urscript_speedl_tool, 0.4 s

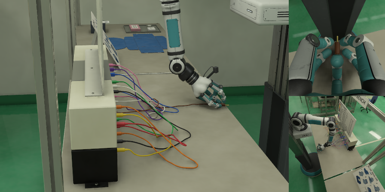R 335 700 1800, 75 65 -10, -60 61 -51, 28, tips 0 -25 147, 23 -8 146, 12 16 146, 13 -17 93, -19 -7 146. Base. Camera 716, 0 35 94, 100 0 0

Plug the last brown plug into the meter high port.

speedl(in_tool([-0.004, 0.004, 0.004, 0.00, 0.00, 0.00]), a=5)
rq_move(209)
set_thumb([0.000, 0.000, 0.000])
set_index([0.000, 0.000, 0.000])
set_middle([-0.007, 0.006, 0.006])
set_ring([0.000, 0.000, 0.000])
set_little([-0.006, 0.010, 0.005])
set_base([0.000, 0.000, 0.000])
